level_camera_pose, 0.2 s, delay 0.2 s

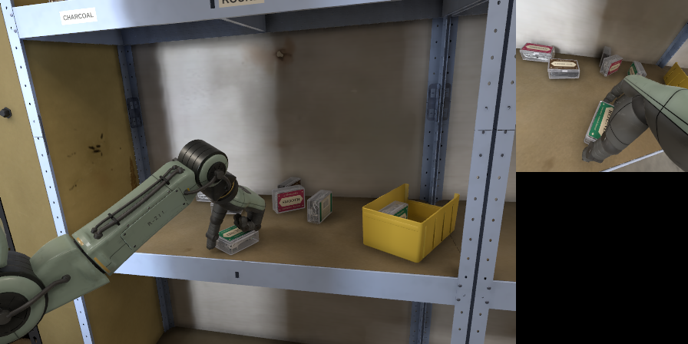R -82 372 760, -22 95 23, 73 0 69, 70, tips 20 -5 149, 19 116 150, 8 53 87, -13 49 78. Camera 397, -2 29 96, 100 6 0
R479593440478595523573500569070t500500500i500500500m500500500r500500500

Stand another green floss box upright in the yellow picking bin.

R483592435461583541573500569069i500499500m500500502r500500502
